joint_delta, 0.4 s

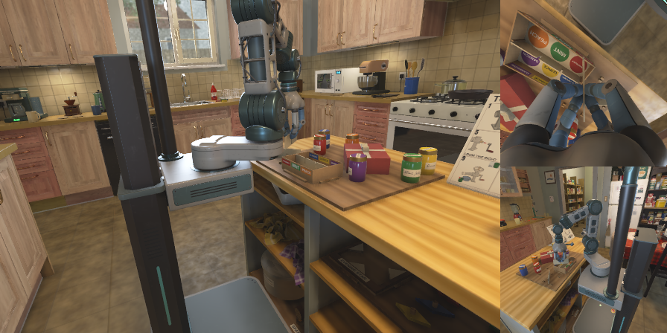R joints 36 -79 -13 136 1 55 -41, 379 66 147, 4 2 -100, 12 99 2, 5, tips 0 -11 157, 12 0 157, 0 13 156, -11 0 157. Torso joints 579. Base. Camera -132 -802 365, 34 88 -32, 92 -38 -6

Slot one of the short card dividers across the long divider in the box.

R635558532512499448542495t500511494i483500490m500484490r518500489 B500500500
